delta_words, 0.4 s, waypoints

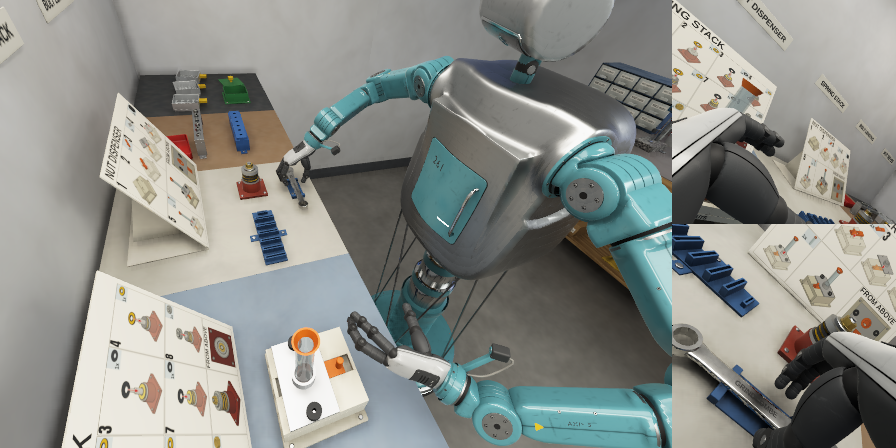R -81 607 838, -3 100 -2, -93 -3 -36, 45, tips 15 17 124, 21 77 125, 4 77 126. L 133 486 281, -38 6 92, 91 21 36, 96, tips 15 12 123, 21 -106 124, 4 -106 125. Base. Camera 641, 7 69 72, 100 -10 0

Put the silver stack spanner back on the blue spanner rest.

R left 15 up 109 away 32 tipnear 4 tipleft 10 close 1t500500500i500500500m500500500 L right 0 B500500500
